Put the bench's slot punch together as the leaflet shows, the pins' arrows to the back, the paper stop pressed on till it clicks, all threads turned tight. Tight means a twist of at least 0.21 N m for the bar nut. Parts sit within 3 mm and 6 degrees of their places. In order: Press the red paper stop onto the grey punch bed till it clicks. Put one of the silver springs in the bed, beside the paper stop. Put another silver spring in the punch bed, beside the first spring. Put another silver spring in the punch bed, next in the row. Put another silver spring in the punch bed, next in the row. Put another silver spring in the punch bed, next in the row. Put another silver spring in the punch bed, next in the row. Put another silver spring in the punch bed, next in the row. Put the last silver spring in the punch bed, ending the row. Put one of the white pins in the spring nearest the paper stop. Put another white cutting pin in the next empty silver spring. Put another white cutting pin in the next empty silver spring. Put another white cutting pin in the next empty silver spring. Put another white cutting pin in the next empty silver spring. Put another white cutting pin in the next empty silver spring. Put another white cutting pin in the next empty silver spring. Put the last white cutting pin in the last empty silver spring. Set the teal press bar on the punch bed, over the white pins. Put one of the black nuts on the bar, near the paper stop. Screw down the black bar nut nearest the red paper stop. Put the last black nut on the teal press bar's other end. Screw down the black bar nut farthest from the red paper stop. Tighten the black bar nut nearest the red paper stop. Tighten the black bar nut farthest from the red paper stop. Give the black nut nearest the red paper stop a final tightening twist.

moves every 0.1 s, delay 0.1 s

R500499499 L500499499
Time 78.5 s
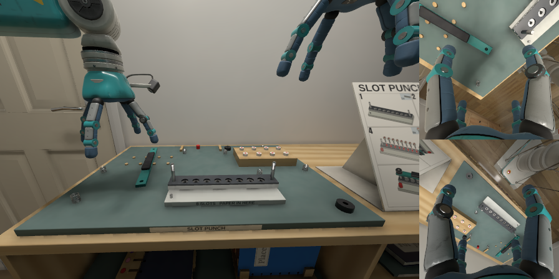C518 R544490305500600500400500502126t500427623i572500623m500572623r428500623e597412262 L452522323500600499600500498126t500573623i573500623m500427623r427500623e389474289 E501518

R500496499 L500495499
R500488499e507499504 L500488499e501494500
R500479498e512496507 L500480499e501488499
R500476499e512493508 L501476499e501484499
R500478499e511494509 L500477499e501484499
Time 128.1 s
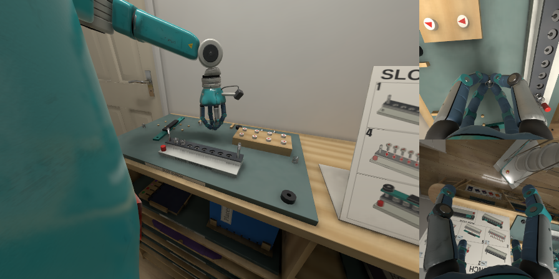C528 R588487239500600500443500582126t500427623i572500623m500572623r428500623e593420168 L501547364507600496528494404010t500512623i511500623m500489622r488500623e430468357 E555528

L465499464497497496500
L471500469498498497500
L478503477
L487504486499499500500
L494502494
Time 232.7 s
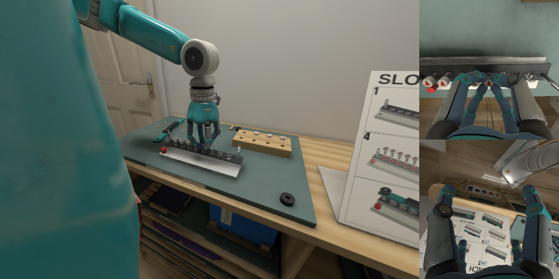C528 R588489239500600500443500582126t500427623i572500623m500572623r428500623e594420169 L495551340500600500594500533011t500512623i513500622m500487622r488500622e431467357 E555528

Lt500501500i501500500m500499500r499500500
Lt500502500i502500500m500498500r498500500
Lt500503500i503500500m500497500r497500500
Lt500504500i504500500m500496500r496500500
Lt500505500i504500500m500496500r496500500
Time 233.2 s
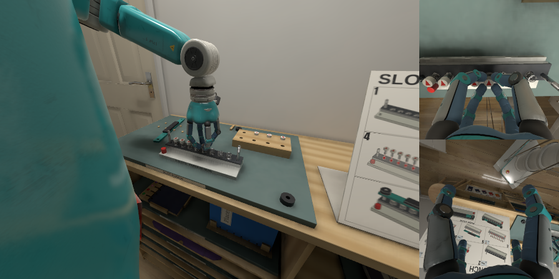C528 R588489239500600500443500582126t500427623i572500623m500572623r428500623e594420169 L495551340500600500594500533016t500514623i515500623m500485623r486500623e431467357 E555528

Lr496500500
Li502500500
hold
Li501500501m500499501
hold
L501497500
L505488502
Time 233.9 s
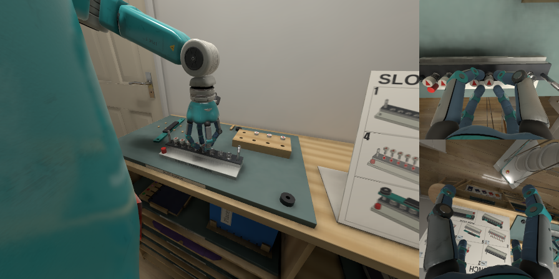C528 R588489239500600500443500582126t500427623i572500623m500572623r428500623e594420169 L495551340500600500594500533025t500519623i520500623m500480623r481500623e431467357 E555528

L512480507500501500500
L527484517500504500500
L541493526500508500500
L548498531500510501500e540514508
L549499531500512501500e544511506
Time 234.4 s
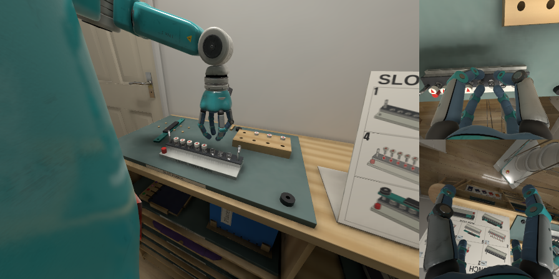C528 R588489239500600500443500582126t500427623i572500623m500572623r428500623e594420169 L509545349500600500597500525025t500519623i520500624m500480624r481500623e443470360 E555528

L549499530500513500500
L548498530500512500500
L546497530500510500500
L543500528500509500500
L533506521501506500500
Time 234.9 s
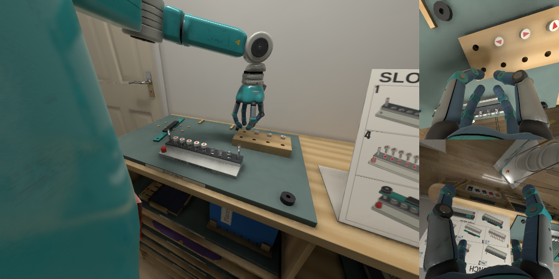C528 R588488239500600500443500582126t500427623i572500623m500572623r428500623e593420169 L535545365499600499600501504025t500519623i520500624m500480624r481500623e468476359 E555528

L521511513501503500500
L509508507
hold
hold
hold
